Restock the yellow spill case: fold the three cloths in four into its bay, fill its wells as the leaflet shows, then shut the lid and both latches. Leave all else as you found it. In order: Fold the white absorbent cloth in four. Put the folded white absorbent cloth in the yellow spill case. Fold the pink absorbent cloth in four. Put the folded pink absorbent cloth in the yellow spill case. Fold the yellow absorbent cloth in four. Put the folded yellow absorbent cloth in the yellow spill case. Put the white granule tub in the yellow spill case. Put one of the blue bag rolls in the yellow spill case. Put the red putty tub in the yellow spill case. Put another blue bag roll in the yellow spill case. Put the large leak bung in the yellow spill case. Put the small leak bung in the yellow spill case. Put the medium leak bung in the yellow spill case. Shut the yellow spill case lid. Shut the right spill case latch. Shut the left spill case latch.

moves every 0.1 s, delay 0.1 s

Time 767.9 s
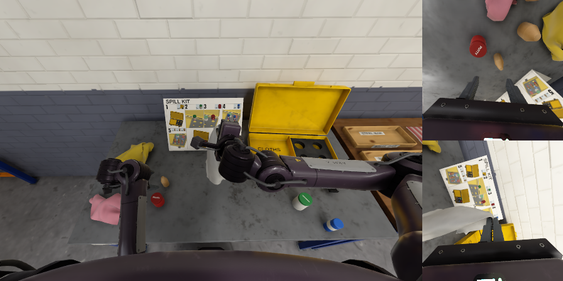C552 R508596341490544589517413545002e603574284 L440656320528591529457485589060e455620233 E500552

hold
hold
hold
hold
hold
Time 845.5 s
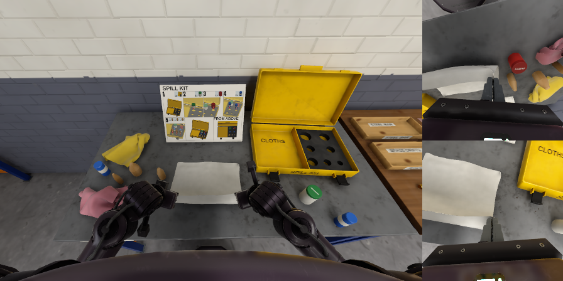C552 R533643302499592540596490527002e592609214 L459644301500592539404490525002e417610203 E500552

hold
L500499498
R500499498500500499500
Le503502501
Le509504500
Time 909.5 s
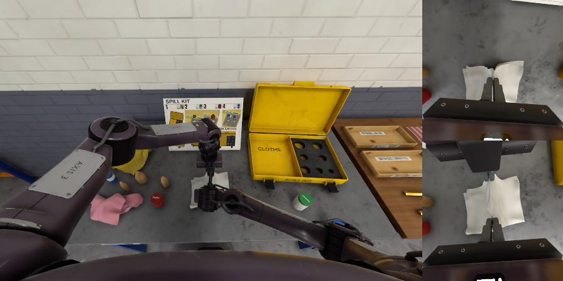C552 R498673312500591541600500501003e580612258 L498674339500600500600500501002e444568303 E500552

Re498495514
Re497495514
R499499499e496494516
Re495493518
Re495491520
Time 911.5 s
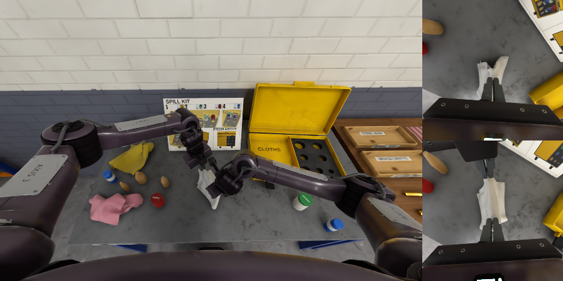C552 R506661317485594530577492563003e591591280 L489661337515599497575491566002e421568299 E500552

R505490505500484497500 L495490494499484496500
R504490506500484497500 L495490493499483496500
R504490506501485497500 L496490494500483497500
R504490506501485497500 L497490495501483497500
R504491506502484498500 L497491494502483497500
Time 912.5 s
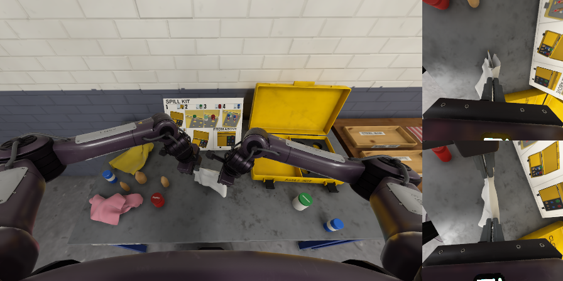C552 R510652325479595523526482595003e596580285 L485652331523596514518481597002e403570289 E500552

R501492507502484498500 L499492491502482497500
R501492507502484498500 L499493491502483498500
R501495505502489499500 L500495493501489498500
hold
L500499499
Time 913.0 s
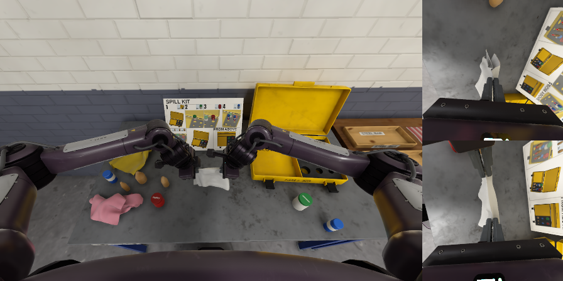C552 R511649328476595521504479598003e597577286 L484649328523595522494479598002e400572286 E500552

hold
hold
hold
hold
hold
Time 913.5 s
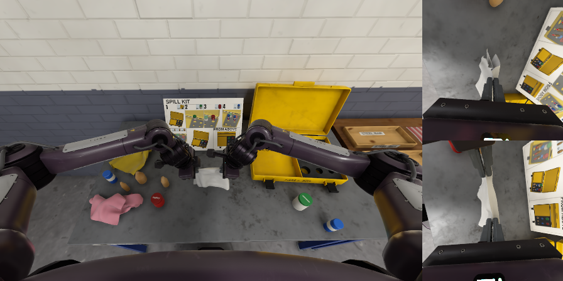C552 R511649328476595521504479598003e597577286 L484649328523595522494479598002e400571286 E500552

hold
hold
hold
hold
hold
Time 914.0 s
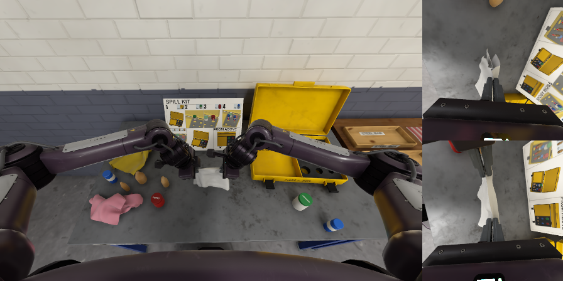C552 R511649328476595521504479598003e597577286 L484649328523595522494479598002e400571286 E500552

hold
hold
hold
R500494505501500499500 L500494505502499501500
R500489512503500499500 L500490512503499501500
R500488515503501500500 L500488515503499500500
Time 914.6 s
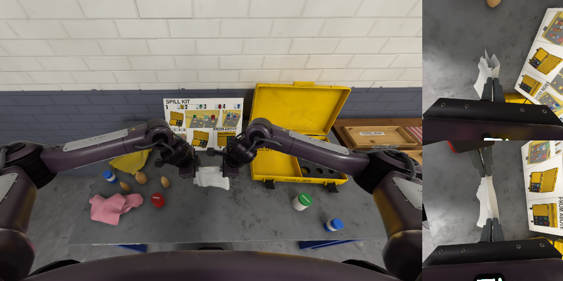C552 R511647331477594523504477597003e596576287 L484647331522594524494477597002e400571287 E500552

R500488515503501500500 L499488515503499500500
R500488515504501500500 L499488515504499500500
R501488514504501500500 L499488514504499500500
R501488514504500500500 L500487514503499500500
R501488515504500500500 L500487515503499500500
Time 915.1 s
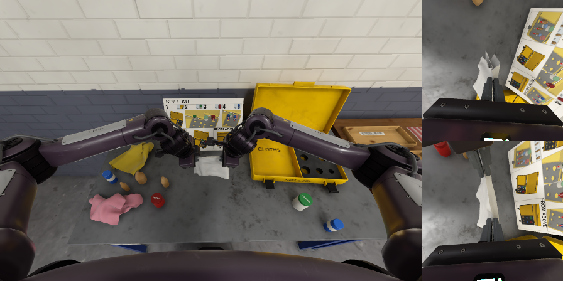C552 R511641340477593530506471596003e595574289 L484641339522593530492471595002e401568289 E500552

R501488515503501500500 L499488515504499500500
R500489514503501500500 L499490513
R500493508 L499493508502500500500
hold
hold
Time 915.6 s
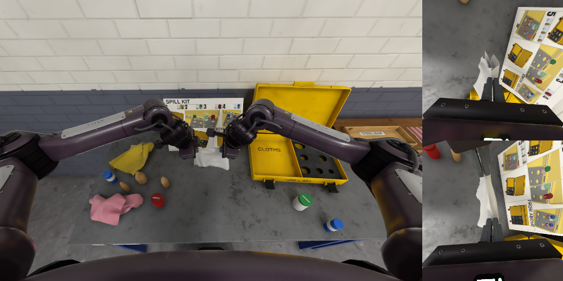C552 R511637346477591533507467594003e594572290 L484637345522591534492467594002e402567289 E500552

hold
L500499498
B500498500
B501492500
R501499499 B501482499
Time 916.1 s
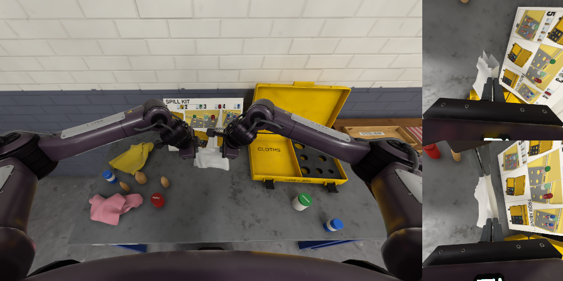C552 R511637346477591533507467594003e595572290 L484637345522591534491467594002e403567290 E500552

B502472498
B503463498
B504456498
B504449498
B504445497
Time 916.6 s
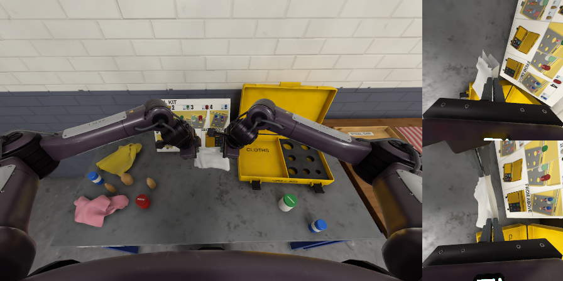C552 R511637346477591533507467594003e595572290 L485637345522591534492467594002e402567290 E500552

B504442497
B504441497
B504441497
B504443497
B504447497
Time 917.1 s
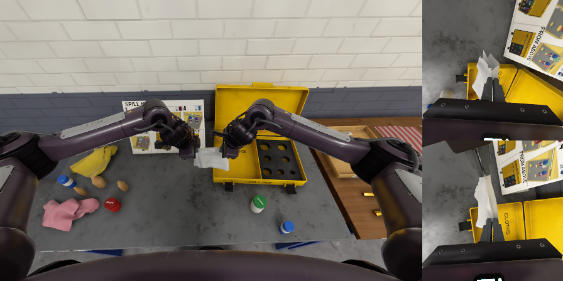C552 R511637346477591533507467594003e594572290 L484637345522591534491467594002e401567290 E500552

B504452497
B504459498
B503467499
B502476499
B501485499
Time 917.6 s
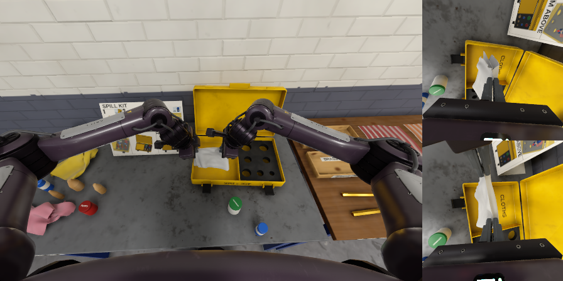C552 R510637345476591533507467594003e592572290 L483637345521592534492467594002e400567289 E500552

hold
hold
hold
hold
hold
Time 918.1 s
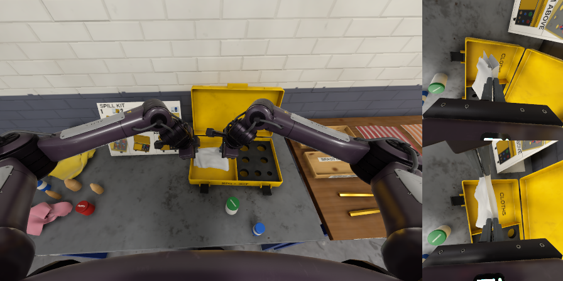C552 R511637346477591533507467594003e595572290 L484637345522591534491467594002e402567290 E500552

hold
hold
hold
hold
hold
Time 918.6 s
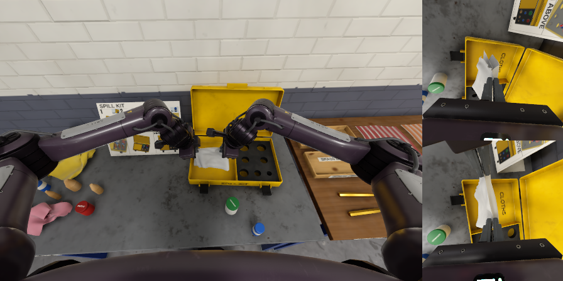C552 R511637346477591533507467594003e594572290 L484637345522591534491467594002e402567290 E500552

hold
hold
R503502518502500500500 L503502519501500500500
R504505537503501500500 L504505538503500500500
R505506543503501500500 L505506544503500500500
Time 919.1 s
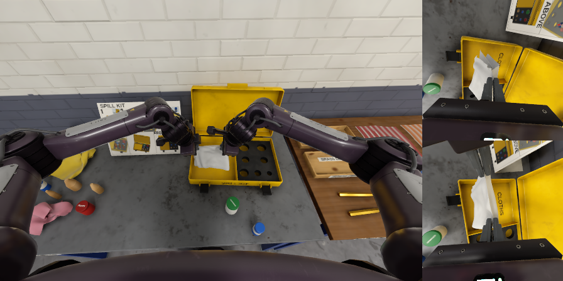C552 R512638354477591535508466594003e592572292 L485638354522591536492465593002e405567293 E500552

R504506541503501499500 L504506542503499500500
R504505537504501499500 L504506537504499500500
R504505532504501500500 L504506532504500500500
R503506528504501500500 L503505528504500500500
R503506526504502500500 L503506527504500500500
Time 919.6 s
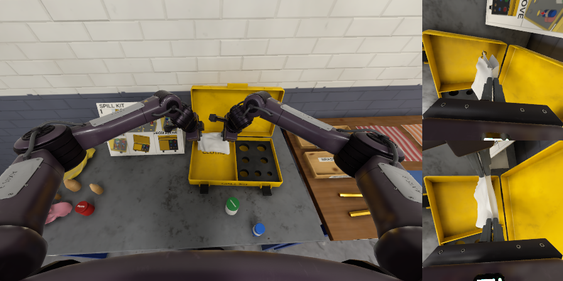C552 R514642373478589540509461591003e585572295 L487642374521589540491461591002e416568297 E500552

R503506524504502499500 L503507525504500501500
R503507522503501499500 L503507522504499501500
R503508519503501500500 L502507519503499500500
R502507516504501500500 L502508516503500500500
R502507512504501499500 L502507513504500500500
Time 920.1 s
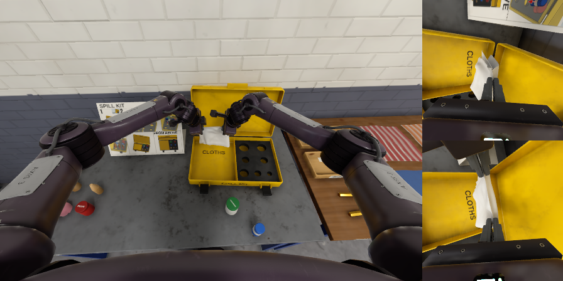C552 R515647386480587546511455589003e578573297 L488647386521587545491456589002e425569299 E500552

R502508510503501499500 L501507510504500500500
R502508508503502500500 L501508508503500500500
R501508506504501500500 L500509506503499500500
R501509503504501499500 L500508504503499500500
R501508501 L500508501503500500500e508502501
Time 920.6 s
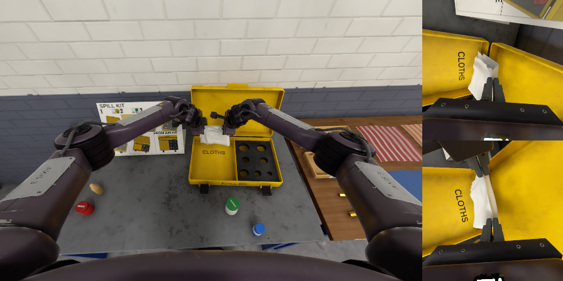C552 R516652391482584551512450586003e575575297 L489652391520584550490451586002e428572299 E500552

R501508497 L500509496
R500510493499500500500 L499509493499500500500
R500511488 L499511488498500500500
R500511485498500500500 L499511485498500500500
R500511483498500500500 L499511483498500500500
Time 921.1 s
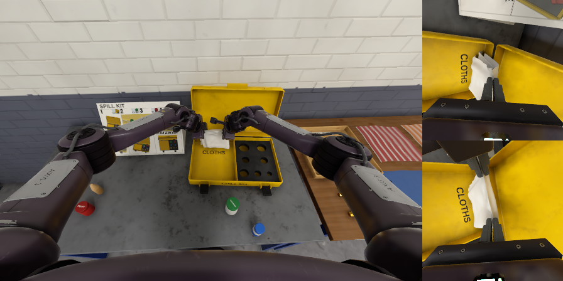C552 R516658387482585550513451587003e576578296 L489658387520585549491452587002e428574298 E500552

R499511482498500500500e501503499 L499511483498501500500
R500512483498499500500 L499512483
R500511485 L499512484499500500500
R500512483499500500500 L499512483499500500500
R500512483499500500500 L499513482499500500500
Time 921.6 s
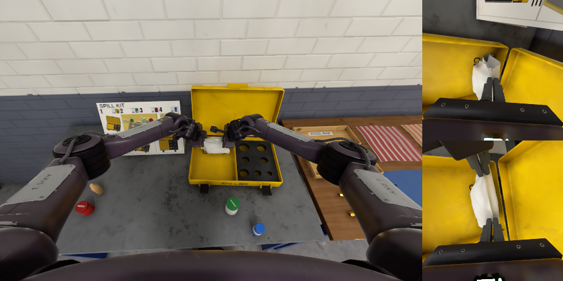C552 R516665378482586547512454588003e579580293 L489665379521586546492454589002e424577296 E500552

R500513482 L500512482499500500500
R500513482499500500500 L499512482499501500500
R500513482 L499512482499501500500
R500512483499499500500 L499512483499500500500
R500512483498499500500 L499512483498500500500
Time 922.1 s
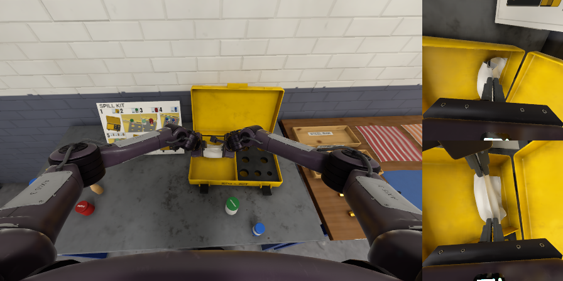C552 R515672369481587545512456589003e582584290 L488672370521587544492456590002e421581293 E500552

R500511484 L500511484e501503499
R500510484499500500500 L499511484499500501500
R500511484498500500500 L499511484498500501500
R500511485498499500500 L499510484498501500500
R499510485498499500500 L499510485498501500500
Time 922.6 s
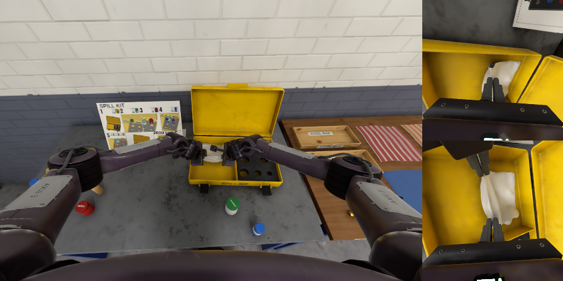C552 R515679361481589542511459591003e584587288 L488679362521589541493459591002e419583291 E500552

R499510485498500500500 L499510486498500500500
R500510485498500499500 L500510485498500500500
R500509486498499500500 L500509485498501500500
R500509486498499500500 L500509486498501500500
R500509486498500500500 L499509487498500500500
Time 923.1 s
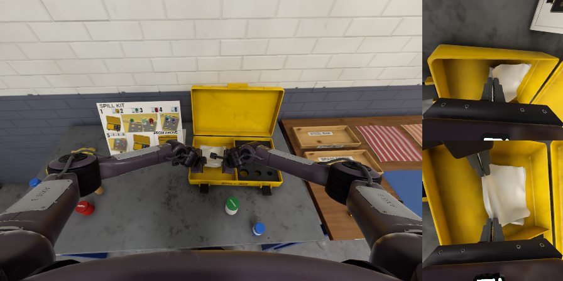C552 R515685354480590538510463592003e585589286 L488685355521590537494463593002e418586289 E500552

R500509487498500500500e497501500 L499509486498500500500
R500508487498499500500 L499508486498501500500
R500507488498499500500 L500507488498501500500
R500505491 L500505492
hold
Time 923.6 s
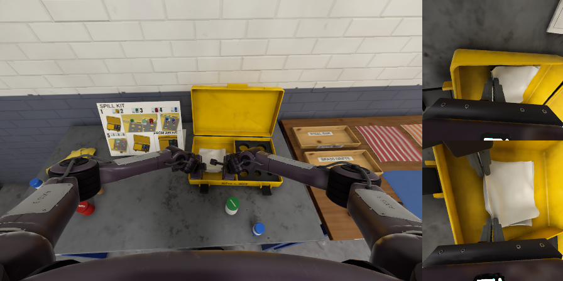C552 R515689348480591535510466594003e585590285 L488689349522591534495466594002e418588288 E500552

hold
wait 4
L500499500
hold
hold
hold
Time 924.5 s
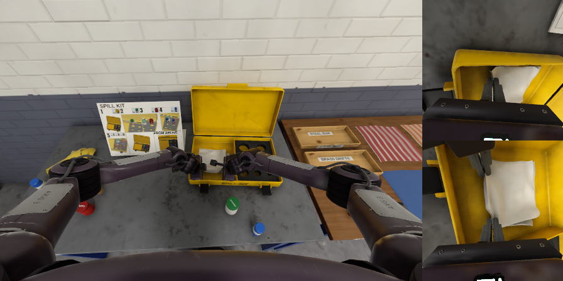C552 R515689348480591535510466594003e585590285 L488690349522591534495466594002e418588288 E500552

R500500499500500500523 L500500499500500500523
hold
hold
hold
hold
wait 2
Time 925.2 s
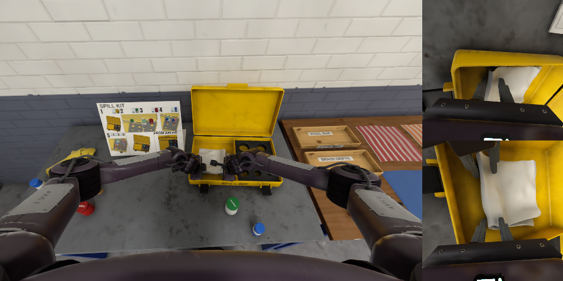C552 R515690348480592535510466594026e585590284 L488690349522592534495466594025e418588288 E500552

hold
hold
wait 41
R500499498 L499498498
R500498496 L499498496
R501497493 L500497493
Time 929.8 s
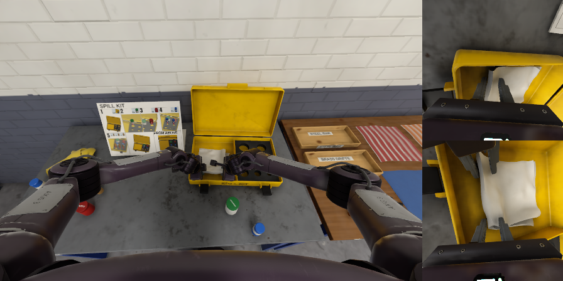C552 R515689348480592535510466594026e585590284 L488689348522591534495466594025e417588288 E500552

R501496491 L500496491
R501495490 L499494491
R501494492 L500493491
R500491494 L500492493
R501488496 L498489497
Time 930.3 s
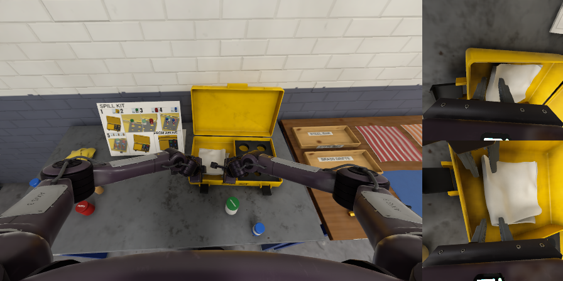C552 R515686344480591535510466594026e589590283 L488686344522592534495466594025e414587287 E500552

R502484498 L498484498
R502480498 L499479498
R502477497 L498477498e494489504
R502476497 L498476497
R503475497500500499500 L496476496
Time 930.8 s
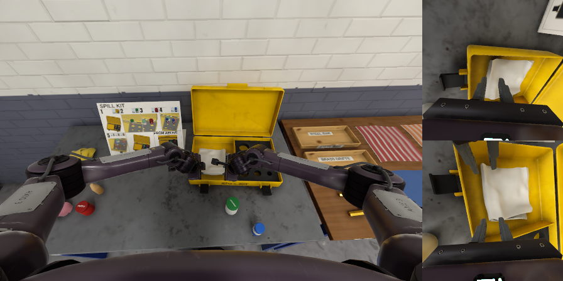C552 R516676343480591535510466594026e594586282 L487676344522591534495466594025e409582287 E500552

R505476496500500498500 L495476496500500501500
R507477494499500498500 L493476495500500502503
R509476493500500498500 L492475493500500503500
R510474491500500497503e509488502 L490474492500500503500
R512474490e509486502 L489475491
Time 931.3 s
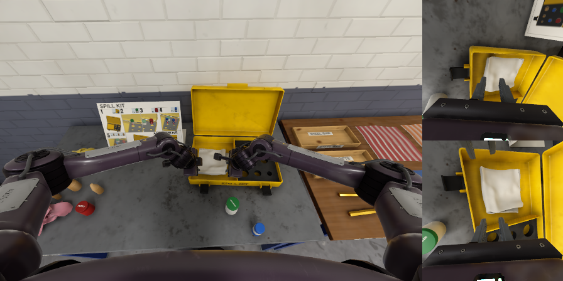C552 R521662340483592535508466594026e599581282 L483662341518592534496466594028e403577286 E500552

R514473490500500498504 L486473491500500502500
R515473488500500497500 L485473489499500503500
R512479490 L489479491
R506490495 L495490495500500501500
hold
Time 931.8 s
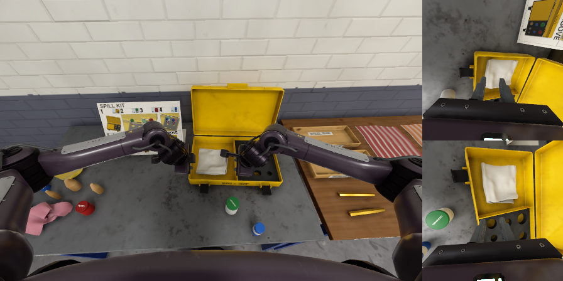C552 R527651336486593535507466594030e605575281 L477651337515593534497466594028e398572285 E500552

hold
hold
hold
hold
R499499498 L500499497
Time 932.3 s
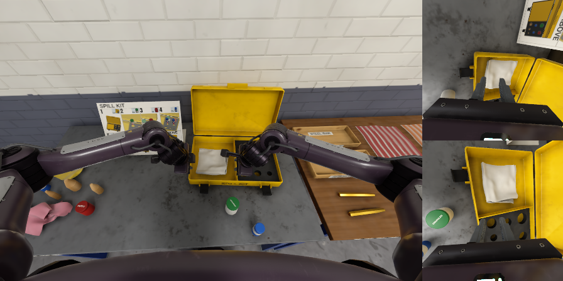C552 R527651336486593535507466594030e605575281 L477651337515593534497466594028e398572285 E500552

hold
hold
R500499499
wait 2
B498504500
B495512500
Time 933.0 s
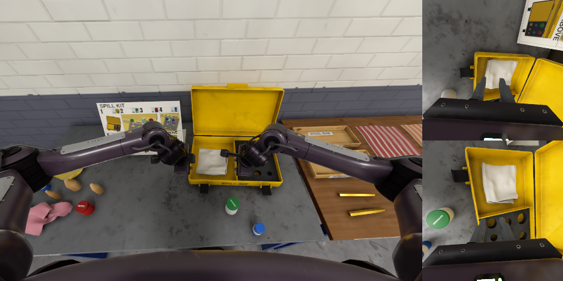C552 R527651335486593535507466594030e604575281 L477651337515593534497466594028e397572285 E500552

B491521501
B487529502
B484536502
B481543502
R499499499 B479549502
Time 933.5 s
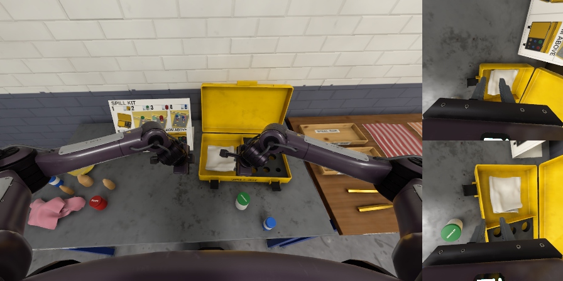C552 R526650335486593535507466594030e604575281 L476651336515593534497466594028e397572284 E500552

B477554502
B475557502
L499499499 B474559503
B473561503
B473562503
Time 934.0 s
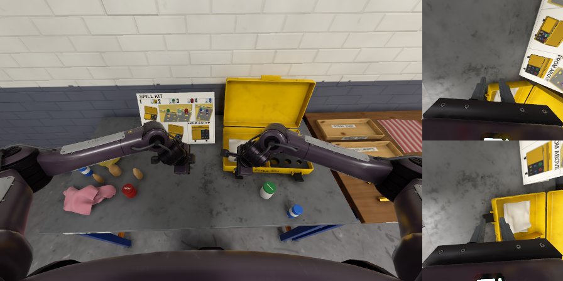C552 R527651335486593535507466594030e604575281 L477651337515593534497466594028e398572285 E500552

B474561503
B475558503
B476555503
B478550502
B480545502
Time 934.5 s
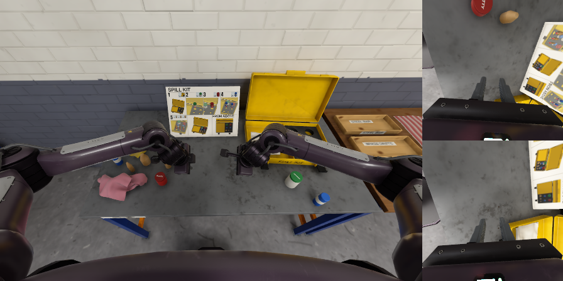C552 R527651336487593535507466594030e605575281 L477651337515593534497466594028e399572285 E500552

B483539502
B486532501
B489524501
B493516501
B497508500
